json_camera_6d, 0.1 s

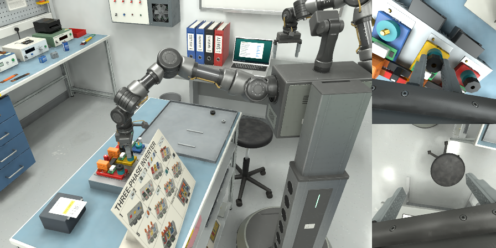R 534 -369 1581, 3 83 55, -100 5 -3, 110. L -250 129 1309, 3 83 56, 5 56 -83, 26. Base. Camera 928, -3 -83 -55
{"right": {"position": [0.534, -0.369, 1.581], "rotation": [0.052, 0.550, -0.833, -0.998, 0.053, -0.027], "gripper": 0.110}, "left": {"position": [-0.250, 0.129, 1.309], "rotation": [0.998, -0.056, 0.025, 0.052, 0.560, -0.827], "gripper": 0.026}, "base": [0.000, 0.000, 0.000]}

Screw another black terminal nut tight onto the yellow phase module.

{"right": {"position": [0.535, -0.369, 1.582], "rotation": [0.051, 0.550, -0.834, -0.998, 0.053, -0.027], "gripper": 0.110}, "left": {"position": [-0.251, 0.128, 1.309], "rotation": [0.953, 0.140, -0.269, -0.301, 0.543, -0.784], "gripper": 0.000}, "base": [0.000, 0.000, 0.000]}
